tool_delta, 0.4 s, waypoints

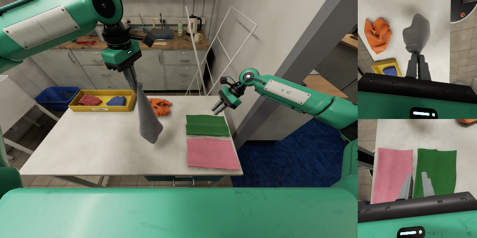R 189 463 417, -53 83 -17, -22 6 97, 20. L -165 256 368, -1 100 0, -37 -1 -93, 4. Base. Head 0 52. Camera 1517, 0 79 62, 100 0 0

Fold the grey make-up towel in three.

R527509515507519494500 L502499500501500534496 B500500500 E500500
